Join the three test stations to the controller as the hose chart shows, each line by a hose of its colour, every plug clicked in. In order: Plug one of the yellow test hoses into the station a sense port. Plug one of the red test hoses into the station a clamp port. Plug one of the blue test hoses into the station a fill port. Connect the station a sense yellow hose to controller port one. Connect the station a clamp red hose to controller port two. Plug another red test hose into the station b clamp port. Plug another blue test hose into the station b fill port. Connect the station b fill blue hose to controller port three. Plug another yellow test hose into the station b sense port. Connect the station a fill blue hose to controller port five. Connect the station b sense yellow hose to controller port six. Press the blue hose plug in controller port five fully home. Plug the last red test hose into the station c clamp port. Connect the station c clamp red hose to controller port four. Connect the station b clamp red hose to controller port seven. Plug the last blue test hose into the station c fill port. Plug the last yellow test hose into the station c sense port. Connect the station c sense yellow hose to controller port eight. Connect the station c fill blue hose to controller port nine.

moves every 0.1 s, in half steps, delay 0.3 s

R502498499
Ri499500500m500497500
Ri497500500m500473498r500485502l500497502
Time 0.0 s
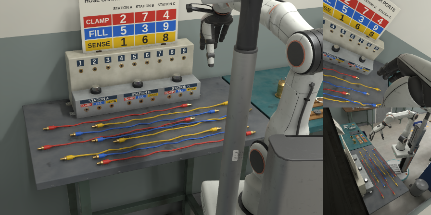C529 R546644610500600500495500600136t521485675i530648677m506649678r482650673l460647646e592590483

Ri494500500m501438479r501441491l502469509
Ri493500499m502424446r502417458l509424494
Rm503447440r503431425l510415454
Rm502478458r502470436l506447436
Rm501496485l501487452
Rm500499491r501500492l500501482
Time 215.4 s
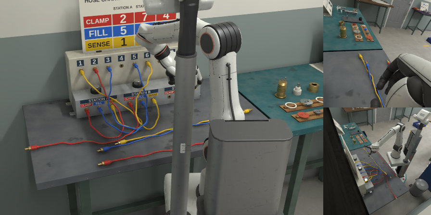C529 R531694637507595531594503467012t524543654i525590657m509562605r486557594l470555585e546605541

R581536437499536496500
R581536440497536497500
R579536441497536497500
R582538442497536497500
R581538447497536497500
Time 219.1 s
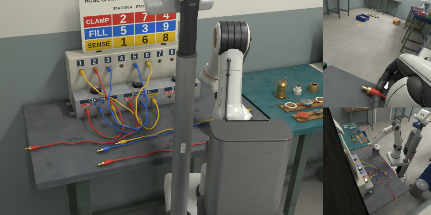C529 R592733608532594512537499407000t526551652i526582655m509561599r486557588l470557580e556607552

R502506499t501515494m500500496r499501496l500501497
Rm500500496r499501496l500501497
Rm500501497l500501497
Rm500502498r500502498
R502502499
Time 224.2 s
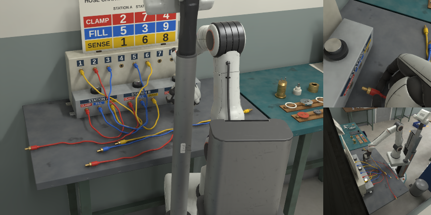C529 R519725657448584517584546528000t525552653i526582655m509564590r486560580l469559572e550606545

R496498511
R496498511
R498498510
R498498507
R500498503
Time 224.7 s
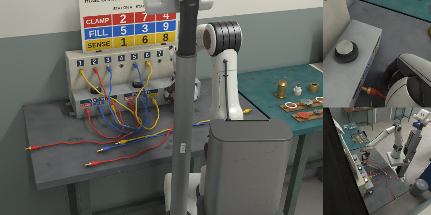C529 R517725662448584516584547529000t525552653i526582655m509564590r486560580l469559572e549607550

hold
hold
hold
R498498507503498500500t503516492i503483491m500500499
R493496514504496502500t503518491i504482490
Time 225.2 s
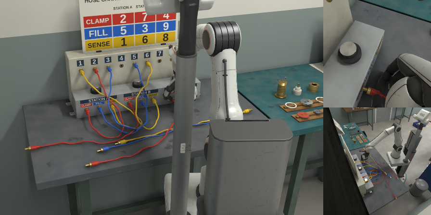C529 R516725663448584516584547529000t524552653i526582655m509564590r486560580l469559572e548608552

R490496519t504519491i504481490
R487494522
R483490523i498480489
R483490523t504518492
R484490522503496500500
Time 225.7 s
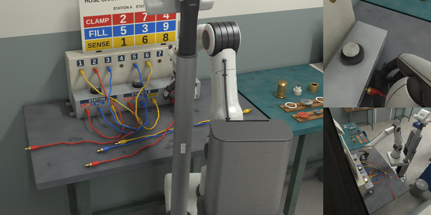C529 R516725665447583517583547530000t524553652i532582656m509564589r486560580l469559572e548608553

hold
hold
hold
R495494507502496499500
R504498499500498500500t504512495i496483490
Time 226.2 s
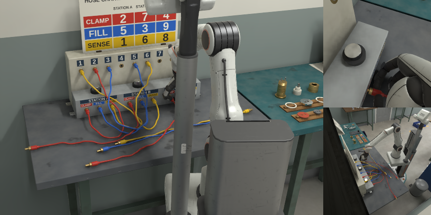C529 R515725666447583517583547529000t521554652i533583656m509564589r486560580l469559572e548609554

R506500498t501504498i497495497
Rt500500499i501500500
R502502496t501500499i504501500
R500500497500500500500t501499500i503502500
R502500499t500499500i501502500
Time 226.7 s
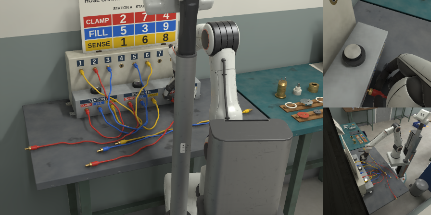C529 R515725666447583517583547529000t520553652i530583657m509564589r486560580l469559572e548608553

Rt501497501i499503500m500499504r500499502l500499502
Ri498502500
Rt501498501r500499502l500499502
Rr500500502
Rt500499500l501500501
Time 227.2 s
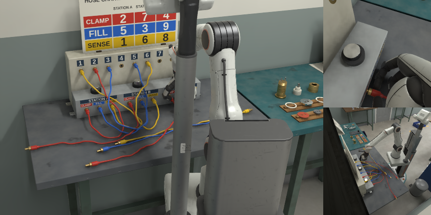C529 R516725666447583517583547529004t522549653i533586657m509563591r486560581l469559573e548608553

R503498492t500500499
R508500485502498499500
R508498482t500501500
R508498482502498499500
R505500488t501499501i497501500m500499505r500499503l501498503
Ri496501500m500500508r500501505l501498504
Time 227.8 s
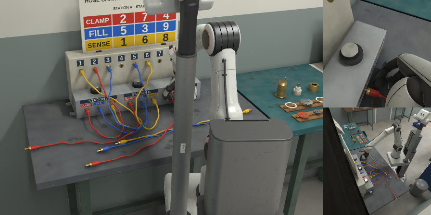C529 R516725664447583517583547530005t522548653i532587657m509563593r486559583l469558575e548608552

Rt502498501m500500509r499501505l500499503
Rt501502501i496497500m500500508r500498508l500499507
Rt501504501i497495500
Rr500498504
Rt500503501i500495500l501500501
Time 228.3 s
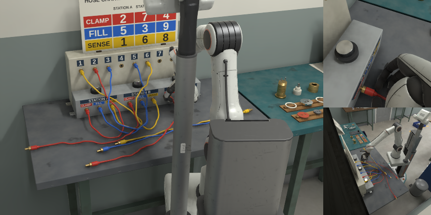C529 R517726662448584517583546531006t523547653i528588657m509562601r486560588l469556579e549607550

Rt500503500i501495500
Rt500503500i501495500
Rt500498500i500494500
R502498499i500495500
Rt501504498i501496498m500500499r500500499l500500499
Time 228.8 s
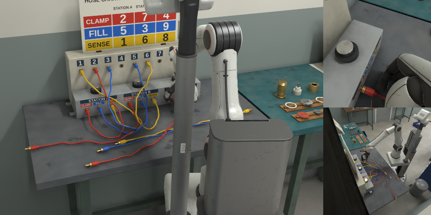C529 R517725662448584517583546531000t524552655i526581657m509561605r486557594l470555585e549607550

Rt502512495i502491494m500500496r500500496l500500497
R500498500m500499495l501501496
R497496508501500502500t501510496m500500495r500500496l501501496
R492496515t502511496i502491495m500500495r500500496l501501496
R489496521t502513495i502489494m500500495r500500496
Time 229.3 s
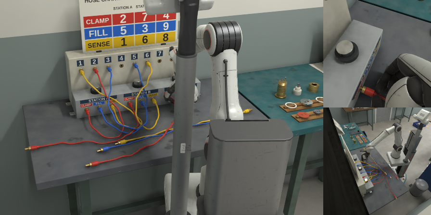C529 R517725662448584517583546530000t524552654i527576657m509562604r486557593l470555583e549607550

R486494523t504514493i503487492m500500496r500501496l501501497
R487494522t504516492i503485491m500500496r500501496l500501497
Rt505517491i503483490m500500496r500501496l500501497
Rt504518491i501482489m500500496r500501496l500501497
Rm500501497l500501497
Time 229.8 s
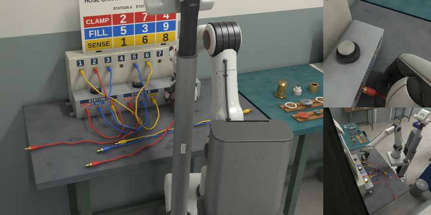C529 R516726663447583517583547530000t522554654i527577657m509561596r486557586l470557578e548608552

R493496514i504482490m500502498r499502498l500501498
R500496503m500502498r499502498
R506498492
R506500492
hold
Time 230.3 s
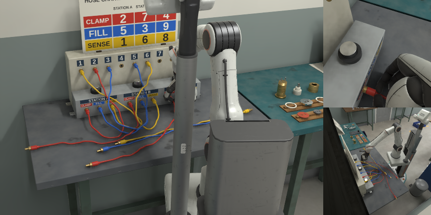C529 R516725664447583517583547530000t522555653i526577656m509563590r486559581l469559573e548608552

R500498500
R497498503
R497498503
hold
R501498502
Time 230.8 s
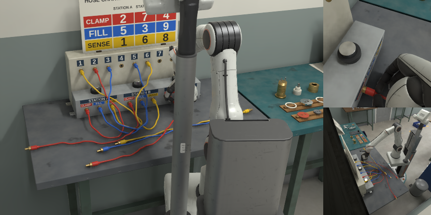C529 R516725664447583517583546531000t522554654i526576656m509564589r486560580l469559572e549607551

R503498500r500502499
Rt504512494i503489493m500500503r500500502l501499502
R502498499t502500499i500502498m499498510r500499505l500499505
Rt502492501i499510500m499500511r500497511l501497510
Rt501491501i497511500m500500509r500498506l501498506
R502500499500498500500t501492501i498509501m500500508r500500503l500499503
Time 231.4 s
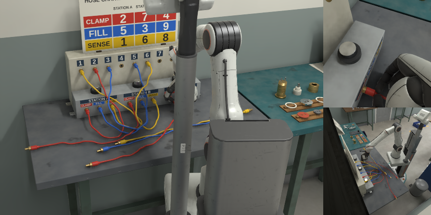C529 R516725664447583517583546530000t523554654i527576656m509564589r486561580l469559573e549607551

Rt500497500i499503500m500499505r500500503l500500503
hold
Rt500501500i500499500m500500501r500500503
Rr500499502l501499501
Rr500499502
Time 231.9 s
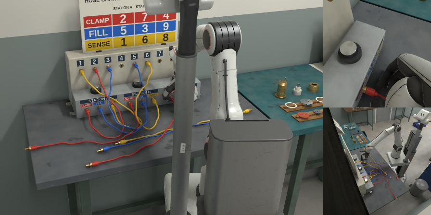C529 R516725664447583517583546531009t524545655i525589656m509562605r486558590l469556582e549607551

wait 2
R509488492
R518476484t500499500
R519458470502496499500
R511444458500490497500i500501500
R492426448502482496500
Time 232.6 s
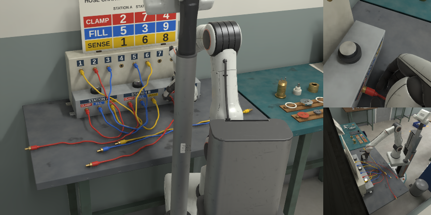C529 R517725663447583517583546531008t524546655i525588656m509562605r486557594l470555585e549607550

R476418442502476493500
R466414440503472492500
R463416439502470493500t500499500
R463414437503470495500
R464416438503470495500i500501500
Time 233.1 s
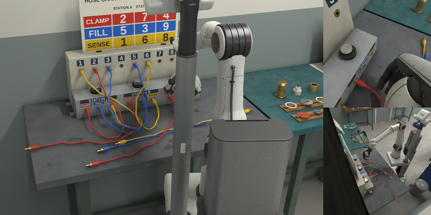C529 R517709652448585513580543542010t524545655i525589657m509562605r486557594l470555584e554604534

R464414438503470495500t500499500
R462414438503470495500t500499500
R462416438503470495500
R460426436502470496500
R453456435503468497500
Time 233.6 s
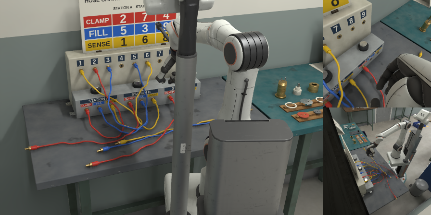C529 R508686635452588504569535563011t524544655i525590657m509562606r486557594l470555584e561604515

R444492432505468496500
R434524430506470498500
R429542432506470498500
R430550429504470499500
R430548429504470499500
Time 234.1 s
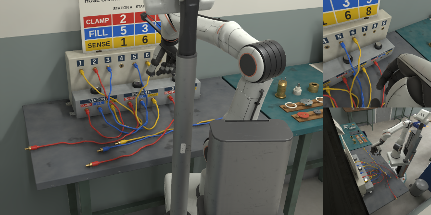C529 R496673617457590496551528581012t524543655i525590657m509562606r486557594l470555584e570606506

R430548429506472500500
R430548429506472500500
R430550426506470500500
R430548429507470502500
R430548429507472502500
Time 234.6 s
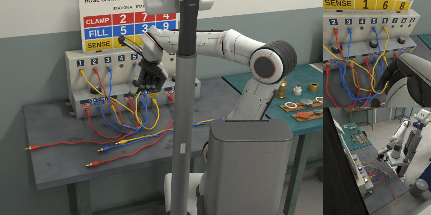C529 R478685598462592491529520594012t524543655i525590657m509562606r486557594l470555584e578607509

R430550426507470502500
R431550427505470503500
R430550429505470503500
R431548430505470503500
R431548427505470503500
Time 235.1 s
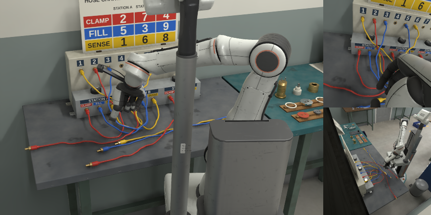C529 R459698579466594489504513599012t524543655i525590657m509562606r486557594l470555584e577606517

R431548427505472503500
R432548429507472505500
R432550429505470506500
R437546431505472506500
R446538441504478505500
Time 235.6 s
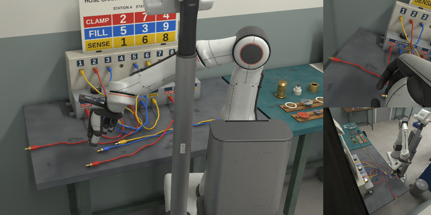C529 R440711560469594487477506597012t524543655i525590657m509562606r486557594l470555584e563603524

R459528456501482504500
R480514477501490504500
hold
hold
hold
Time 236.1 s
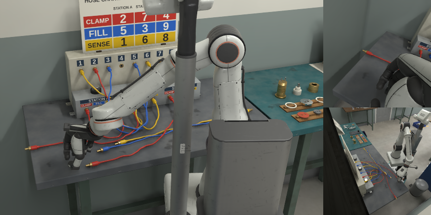C529 R425723544470594485456500590012t524543655i525590657m509562606r486557594l470555584e547604525

hold
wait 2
R500500503
hold
R501498502
hold
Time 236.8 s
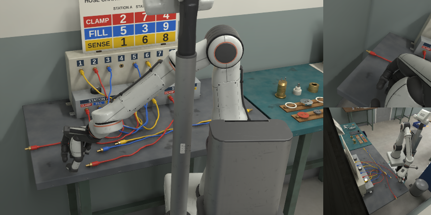C529 R424723543469594485455499589012t524543655i525590657m509562606r486557594l470555584e546604525

hold
B501496500
B505485500
B510469500
B514457500
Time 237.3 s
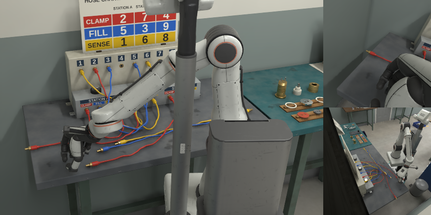C529 R424723543469594485455499589012t524543655i525590657m509562606r486557594l470555584e546604525

B515452500
B515453500
B513460500
B508474500
hold
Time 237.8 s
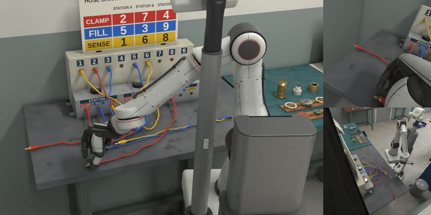C529 R443723550469594485455499589012t524543655i525590657m509562606r486557594l470555584e563604531

hold
hold
hold
hold
R492506507t500501500
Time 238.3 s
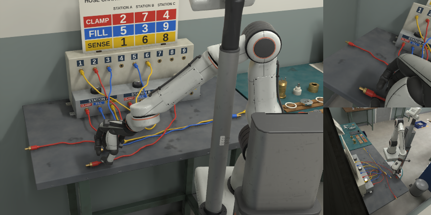C529 R452723553469594485455499589012t524543655i525590657m509562606r486557594l470555584e574604536

R481518511500502500500t500503499i500497499m500500499r500500499
R479526513t500502500i500498500m499500500r500501500
R485526510500502500500t500503499i500497499m500500499r500500499
R494522505t501508497i501493497m500500496r500501496l500501497
R498520501t500503500i500496500m500500501r500500501l500501500
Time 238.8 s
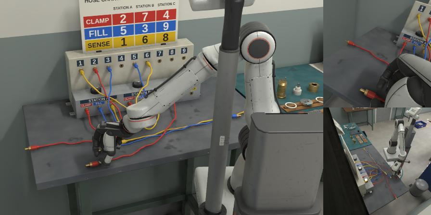C529 R449726555469594485455499590009t524545654i525589656m509562605r486557593l470555584e571604536

R501514502t500498501i500500501m500500502r500500501l500500501
R503512500t500500501i500499500m500500501r499500500l501500500
R503508500t500502499i500496498m500500496r500501496l501500497
R503508500t500501501i500499501m500500501r500500501l500500501
R501506502t500501500i500499500m500500501r500500501l500500501
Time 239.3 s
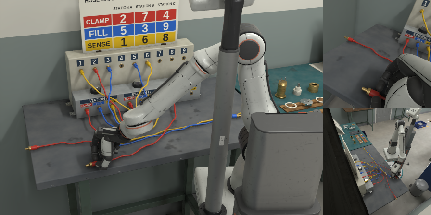C529 R447732556469594485456500590004t525548654i525586656m509562605r486557593l470556584e564606536

Rt500504500i500497499m500501498r500500498l500501498
Rt500509497i501492496m500500495r500500496l501501496
Rt501514494i502487493m500500495r500500496
Rt501515494i502487493m500500496r500500496l501501497
Rt501515494i502486493m500500496r500501496l501501497
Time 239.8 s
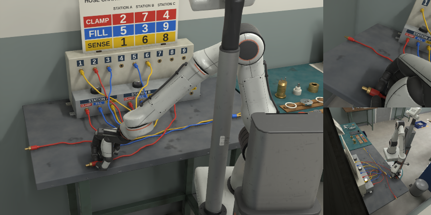C529 R447733556469594485456500590001t525550653i526583655m509562602r486557590l469556582e563606536

Rm500500496r500501496l500501497
Rm500500496r500501496l500501497
Rm500500496r500501496l500501497
R501502502m500501496r499501496l500501497
R501498502
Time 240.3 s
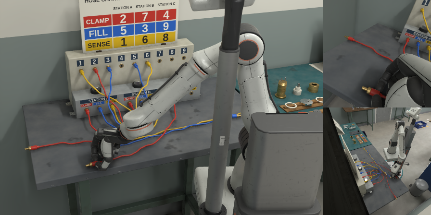C529 R447733556469594485456500590000t525552652i526582655m509562595r486558585l470558577e563606536

R501486502i503486493m500502498r499502498l500501498
R501470502
R507450502500506500500t502513495i502488494m500501499r500502499
R515432505500514500500t502509496i501491496m500500499
R525414507500522500500t502506498i501494498r500501499l500500499
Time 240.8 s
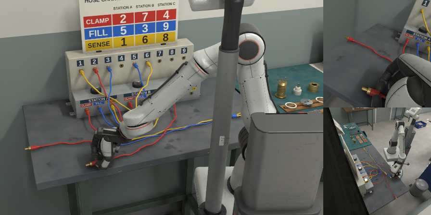C529 R447731556469594485456499590000t524552653i526582655m509564590r485560580l469560573e564606536

R536406511499530498500t502508497i502493497
R543404513499536498500t502510496i502491495
R546404513499538498500t502512495i502489494l501500500
R541416525497538497500t502514494i502487493
R532430546497538497500t502515493i502486492
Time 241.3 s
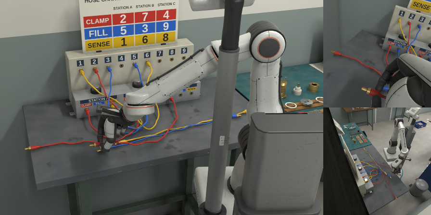C529 R453710558466594492475499597000t525551654i527582656m509564589r486561579l468560571e577603536

R524448570497538497500
R518460588499538498500t503516493i503484492
R516470600499540498500i503484492
R516472603500540500500
R514472602500540500500
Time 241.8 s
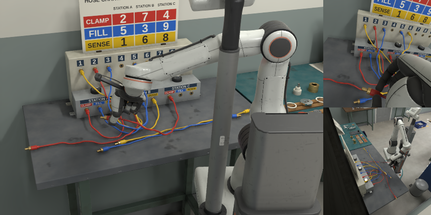C529 R462691571465594502510502600000t524552653i526582655m509564589r486561579l469560571e585603536

R516472600502540499500
R514472602502540499500
R514472602502538499500
R516472603502538499500
R516472603501540502500
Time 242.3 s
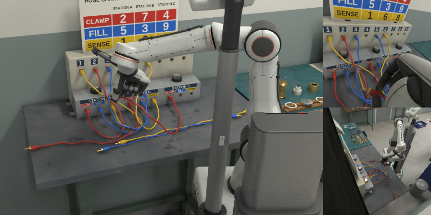C529 R465684598468594512544503590000t524552654i526582656m509564589r486561579l469560571e576604537

R514476602501540502500
R513482600503540500500
R509502596502538499500
R505526594503538500500
R501544592501538502500
